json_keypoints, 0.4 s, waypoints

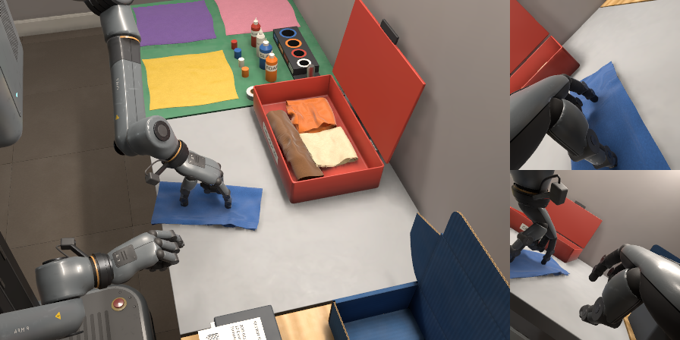R 318 -193 72, 60 18 -78, 78 7 62, 25, tips 17 18 124, 26 75 125, 6 44 75, -13 40 67. L 429 -23 16, 0 -1 -100, -97 23 0, 57, tips 17 4 123, 28 -96 125, 6 -44 75, -13 -40 66. Base. Camera 300 -844 971, 20 67 -72, 96 -28 1
{"right": {"points": [245.6, -214.6, 164.9, 300.2, -194.6, 57.5, 335.5, -191.4, 85.5], "thumb": [17.0, 17.6, 123.7], "index": [26.1, 75.0, 124.9], "middle": [5.6, 43.5, 74.6], "ring": [-13.1, 40.3, 66.6]}, "left": {"points": [428.7, -22.2, 135.7, 391.0, -14.5, 15.6, 466.3, -32.0, 15.7], "thumb": [16.8, 3.9, 123.4], "index": [28.1, -95.9, 124.8], "middle": [5.6, -43.9, 74.5], "ring": [-13.1, -40.4, 66.5]}, "base": [0.0, 0.0, 0.000]}

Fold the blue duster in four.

{"right": {"points": [245.9, -214.6, 164.7, 300.7, -194.5, 57.6, 335.3, -191.3, 85.0], "thumb": [17.1, 17.3, 123.7], "index": [25.9, 74.7, 124.9], "middle": [5.6, 43.6, 73.9], "ring": [-13.3, 40.3, 66.7]}, "left": {"points": [421.4, -20.4, 133.7, 382.6, -20.7, 14.0, 458.1, -22.0, 13.3], "thumb": [16.9, 3.7, 123.7], "index": [28.1, -93.5, 125.7], "middle": [5.6, -43.9, 74.7], "ring": [-13.3, -40.2, 66.0]}}
